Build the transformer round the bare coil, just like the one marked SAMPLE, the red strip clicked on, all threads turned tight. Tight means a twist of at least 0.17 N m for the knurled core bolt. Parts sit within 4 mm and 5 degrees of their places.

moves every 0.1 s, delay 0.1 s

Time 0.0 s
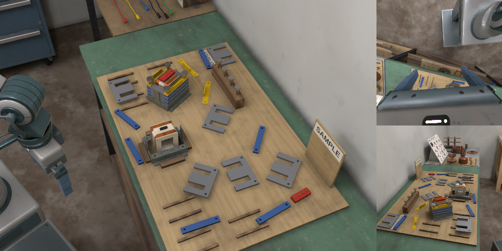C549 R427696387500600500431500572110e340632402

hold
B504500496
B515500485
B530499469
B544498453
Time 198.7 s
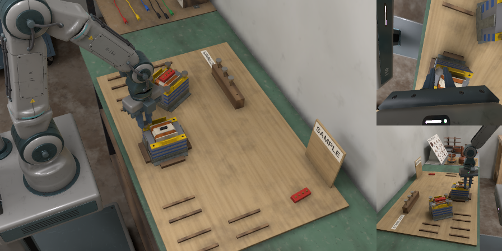C549 R467756477500600500586500551020e414632447

R500499500500565500500
R500499500501564500500
R500499500501560500500
R500499500500539500500
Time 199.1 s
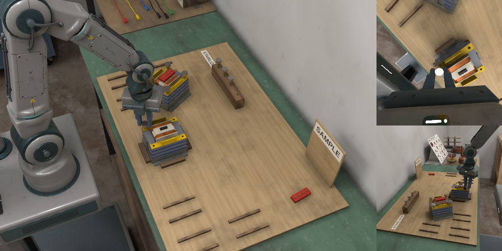C549 R467756477500600500593500464020e414632448

R500499500500517500500
hold
hold
R500499500500499500510
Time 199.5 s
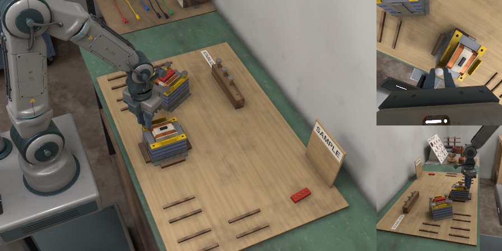C549 R467756477500600500582500442020e414632448

R500499500500499500509
hold
hold
R500499500
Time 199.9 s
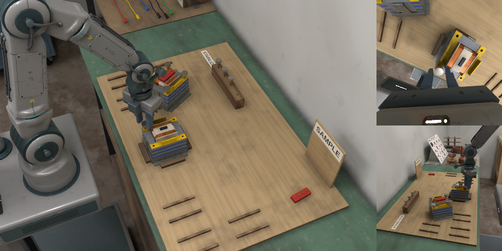C549 R467755477500600500582500443029e414632448

R500492500
R503485502500497500500
R511485509500488500500
R522490518500477500500
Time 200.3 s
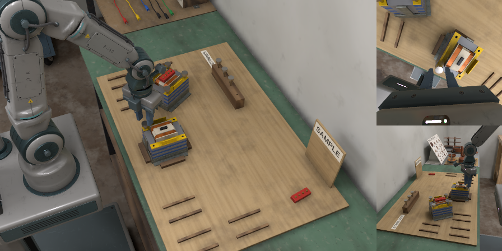C549 R468751478500600500586500449029e412632447

R535495528500464500500e530507515
R545496535500453500505
R551496540500446500500
R553496543500444500500
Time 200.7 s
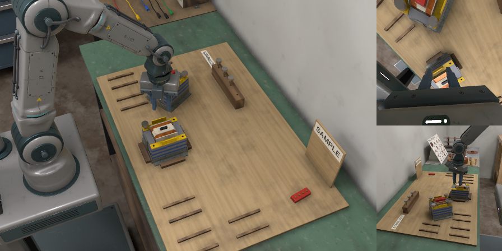C549 R485749491500600500600500507034e426636454

R553496543500443500500
R553496542501443499500
R553497542501443499500
R553497543501444499500
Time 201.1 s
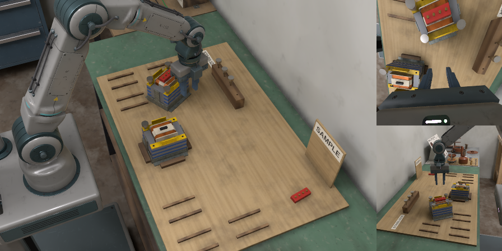C549 R506747508500600500565500576034e445645462

R553502543500444500500
R552508542501445499500
R549512539501448499500
R543513534501454499500
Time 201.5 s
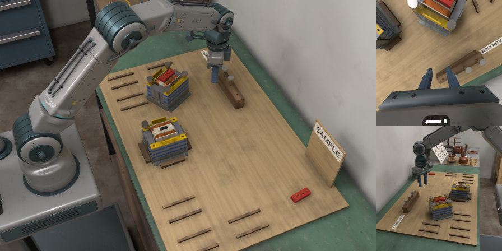C549 R527750525500600500495500600034e464663469

R532510525500466499500
R520507516500478499500
R509502508501490499500
hold
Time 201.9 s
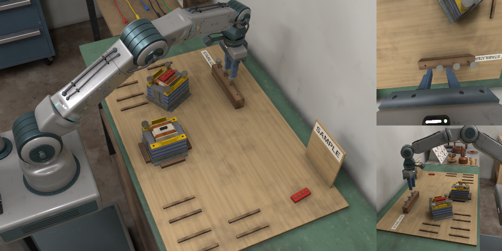C549 R536753532500600500461500592034e472676475

hold
R500500500500500500500
hold
hold
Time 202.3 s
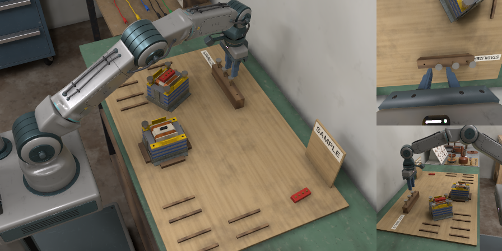C549 R537753533500600500460500592034e472676475

R500507500
R500515500
R500518499
R500514500
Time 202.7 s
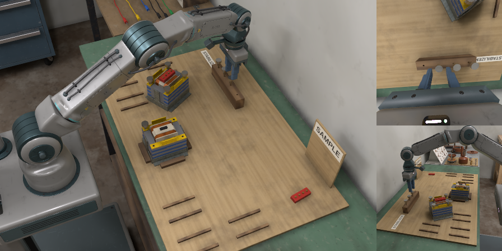C549 R537758533500600500460500592034e473678475

R499509500
R500506500
hold
hold
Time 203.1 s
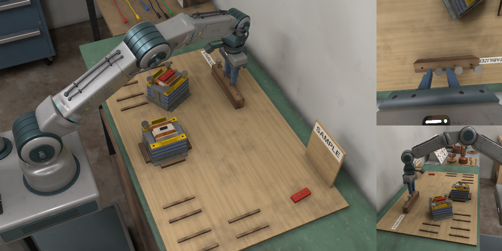C549 R537760533500600500460500592034e473678475

R500500500500500500479
hold
hold
hold
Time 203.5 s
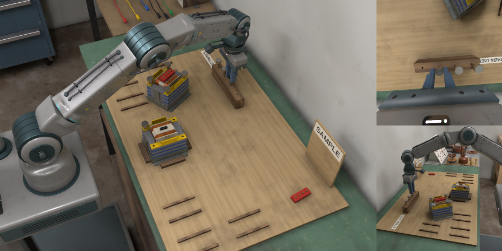C549 R537760533500600500460500592021e473678475

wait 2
R499500500500500500490
R499498500
R499491500e500498496
R500479500
R500463500500499500500
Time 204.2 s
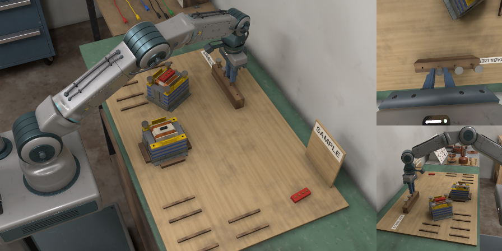C549 R536758533500600500460500592020e473677474

R499454498500497500500
R494457490500489500500
R488467480500479500500
R480478467500464500500
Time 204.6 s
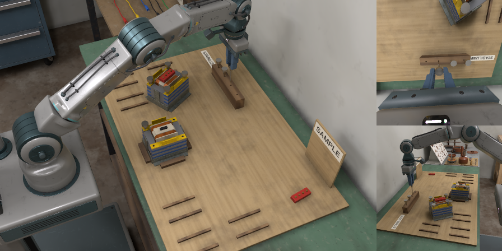C549 R535742530500600500451500587020e469669470

R473486458500453500500
R470490452500447500500
R469490450500445500500e478467451
R469490450499444499500e476471452
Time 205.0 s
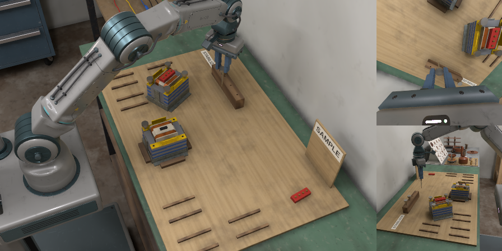C549 R525736513500600501408500540020e461654452

R469492450499444500500e473475455
R470496451499444500500
R470500451500444500500
R470503450500443500500
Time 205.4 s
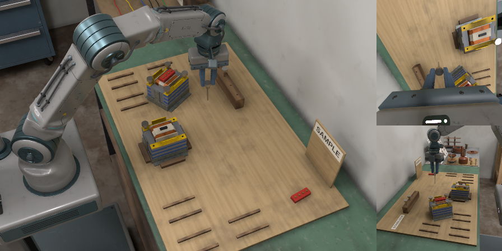C549 R512734493501600500407501463020e449645435

R469504451499444500500
R471504454499447501500
R474503459499452501500e472491474
R481503468500464501500
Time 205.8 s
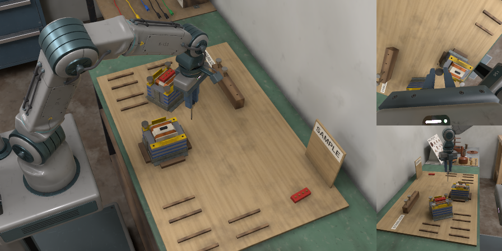C549 R500735474500600500458500409020e436639423

R488502479500477500500
R495501491500489500500
hold
R500500500
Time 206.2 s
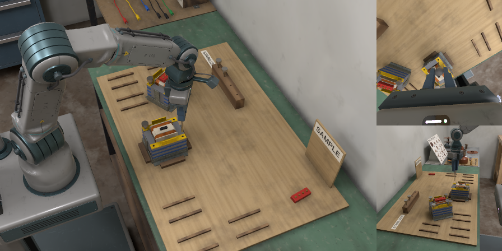C549 R496736467500600500486500401020e432638420

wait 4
R500500500
hold
hold
R501505501
R502510502
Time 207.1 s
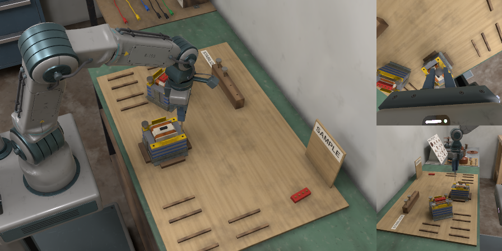C549 R496736467500600500485500401020e432638420

R502512501
R501510500
R500508500
R500506500
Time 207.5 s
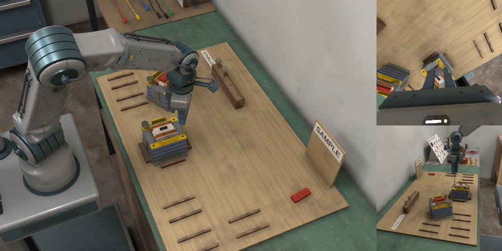C549 R497741467500600500485500401020e436640419

R500505500
R500503500
R500502500
hold
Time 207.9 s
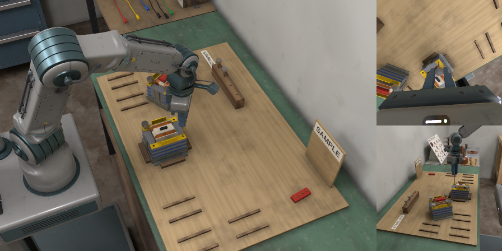C549 R497743467500600500485500401020e436640419

hold
hold
R499505501
R499510501
R499515502
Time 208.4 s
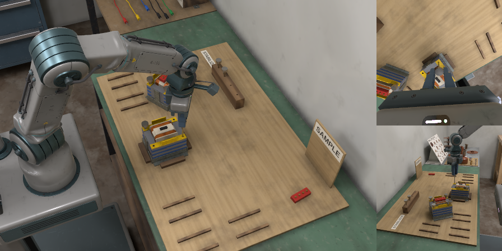C549 R496745467500600500485500401020e438641419

R499517502
R499517502
R499516501
R499515500
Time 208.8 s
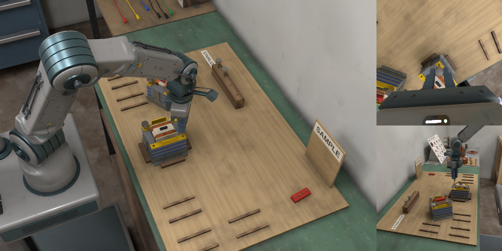C549 R496751468500600499485500401020e442643419

R500513500
R500508500
R500505500500504500500
R500502500500525500500
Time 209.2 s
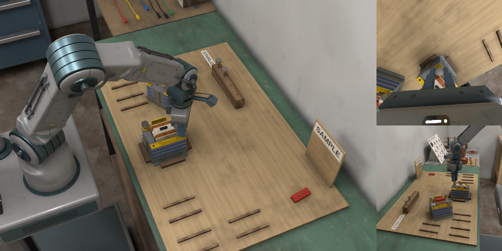C549 R496755468500600500484500401021e444644419

R500501500501548500500
R500501500500561501500
R500501500500564501500
R500501500500565500500
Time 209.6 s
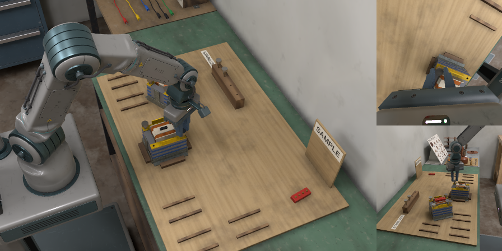C549 R496755468500600500421500439020e441641427

R500501500500565500500
R500501500500565500500
R500501499500564501500e496497513
R500501499500564501500
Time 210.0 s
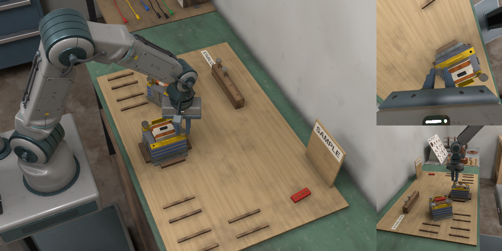C549 R496755468500600500403500524020e438639434

R500501499500564501500
R500501499500565501500
R500501499500565501500
R500501499500565500500
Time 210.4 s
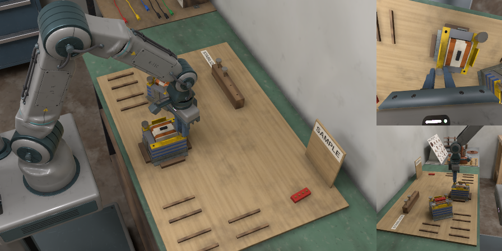C549 R496755468500600500459500591020e436638439

R500501499500564500500
R501501499500564501500
R501501499500564501500
R501501499500564500500e499500507
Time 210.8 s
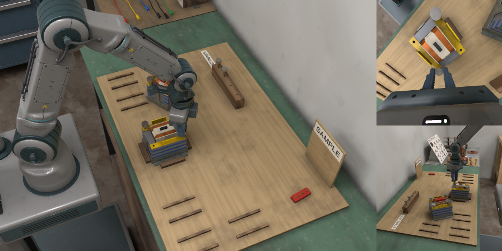C549 R496755468500600500545500589020e435638444

R501501499500564500500
R501501499500565500500
R500501499500565500500
R500501499500564500500
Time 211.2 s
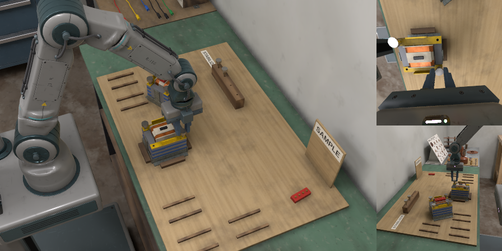C549 R496755468500600500598500520020e434637447

R500501499500564501500
R500501498500564501500
R500501498500560501500
R500501498499540500500
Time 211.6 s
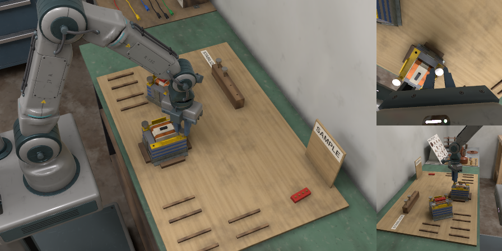C549 R496755468500600501578500437020e433637451

hold
hold
R500501499500500500500
hold
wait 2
